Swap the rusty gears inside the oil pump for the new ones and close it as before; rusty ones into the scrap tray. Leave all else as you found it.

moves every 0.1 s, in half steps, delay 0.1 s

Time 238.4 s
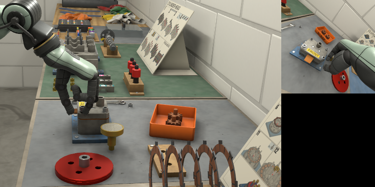C518 R470590491501600500599499515006t519537648i521573649m508553590r487549579e360556496

R499500532
R493498530
R497498533t507502501
R507500540t510504500
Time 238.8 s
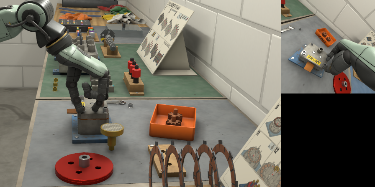C518 R471590497500600500599500515012t512533649i521574650m508553590r487549579e360556496

R493500532t511508500
R454500511t507511498
R442500484t501503499
R472498471t498500500
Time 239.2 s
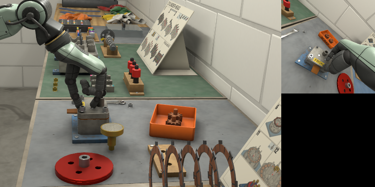C518 R466590502500600499599500515007t523539649i521577650m508553590r487549579e352556497

R499500469t497498500i500499500
R507502470
R503502462
R493502452t499500500i498496499
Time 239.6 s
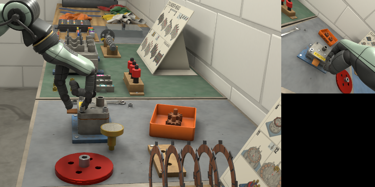C518 R464590497501600500599499516010t520538648i522581651m508553590r487549579e353556497

R508500463i499491498
R546500492i500490498
R557500518i500498500
R528502529i500501500
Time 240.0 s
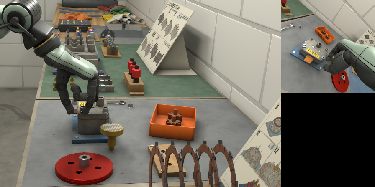C518 R470590491501600500599499515006t520538648i521573650m508553590r487549579e360556496

R500500530
R491498528
R496498535t506501501
R507500540t510503500
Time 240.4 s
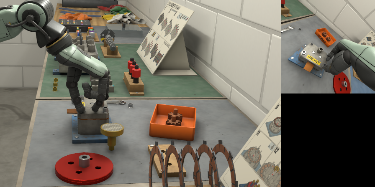C518 R471590497500600500599500515011t512534649i521574650m508553590r487549579e360556496

R492500534t512508500
R454500511t509512498
R442500484t501504499
R472498471t497500500
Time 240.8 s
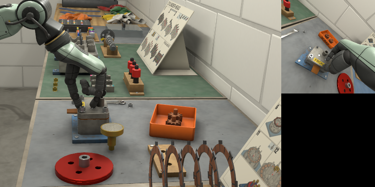C518 R466590502500600499599500515006t524539649i521575650m508553590r487549579e352556497

R500500470t496498500
R507502470
R503502462i498501501
R497502450i498503501
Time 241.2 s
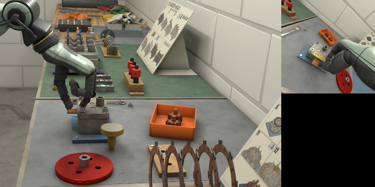C518 R464590498500600501599499516006t520538648i523573649m508553590r487549579e352556497

R507502448i496503501
R531504453
R541506459i493500499
R534504458
